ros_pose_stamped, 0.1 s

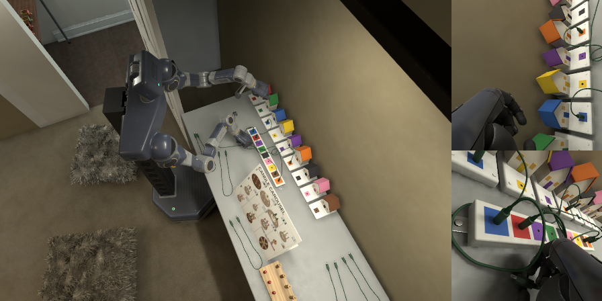R 469 52 5, -5 -14 -99, 94 -35 0, 12, tips 17 28 107, 17 66 108, 6 44 74, -10 40 66, -21 39 60. L 581 216 263, 17 29 -94, -86 50 0, 12, tips 18 -28 106, 18 -65 107, 7 -44 75, -10 -41 66, -21 -39 59. Base. Camera 342 -780 1607, 1 45 -89, 100 -8 -3
right_pose: {position: {x: 0.4695, y: 0.0516, z: 0.0052}, orientation: {x: 0.820, y: 0.568, z: -0.063, w: 0.044}}
right_gripper: {position: 0.0117}
right_thumb: {thumb_x: 0.0173, thumb_y: 0.0279, thumb_z: 0.1066}
right_index: {index_x: 0.0175, index_y: 0.0656, index_z: 0.1077}
right_middle: {middle_x: 0.0061, middle_y: 0.0436, middle_z: 0.0740}
right_ring: {ring_x: -0.0100, ring_y: 0.0405, ring_z: 0.0659}
right_little: {little_x: -0.0211, little_y: 0.0393, little_z: 0.0596}
left_pose: {position: {x: 0.5811, y: 0.2161, z: 0.2626}, orientation: {x: -0.490, y: 0.855, z: 0.086, w: 0.148}}
left_gripper: {position: 0.0117}
left_thumb: {thumb_x: 0.0176, thumb_y: -0.0280, thumb_z: 0.1063}
left_index: {index_x: 0.0176, index_y: -0.0654, index_z: 0.1074}
left_middle: {middle_x: 0.0065, middle_y: -0.0440, middle_z: 0.0747}
left_ring: {ring_x: -0.0103, ring_y: -0.0406, ring_z: 0.0660}
left_little: {little_x: -0.0213, little_y: -0.0395, little_z: 0.0593}
base: {forward: 0.0000, left: 0.0000, turn_left: 0.000}

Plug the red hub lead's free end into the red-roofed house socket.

right_pose: {position: {x: 0.4695, y: 0.0517, z: 0.0056}, orientation: {x: 0.819, y: 0.568, z: -0.062, w: 0.044}}
right_gripper: {position: 0.0076}
right_thumb: {thumb_x: 0.0173, thumb_y: 0.0329, thumb_z: 0.1066}
right_index: {index_x: 0.0175, index_y: 0.0606, index_z: 0.1077}
right_middle: {middle_x: 0.0061, middle_y: 0.0437, middle_z: 0.0741}
right_ring: {ring_x: -0.0100, ring_y: 0.0405, ring_z: 0.0664}
right_little: {little_x: -0.0216, little_y: 0.0394, little_z: 0.0593}
left_pose: {position: {x: 0.5813, y: 0.2162, z: 0.2624}, orientation: {x: -0.490, y: 0.855, z: 0.087, w: 0.148}}
left_gripper: {position: 0.0122}
left_thumb: {thumb_x: 0.0176, thumb_y: -0.0271, thumb_z: 0.1062}
left_index: {index_x: 0.0176, index_y: -0.0652, index_z: 0.1074}
left_middle: {middle_x: 0.0065, middle_y: -0.0435, middle_z: 0.0742}
left_ring: {ring_x: -0.0107, ring_y: -0.0402, ring_z: 0.0662}
left_little: {little_x: -0.0216, little_y: -0.0394, little_z: 0.0596}
base: {forward: 0.0000, left: -0.0001, turn_left: 0.000}
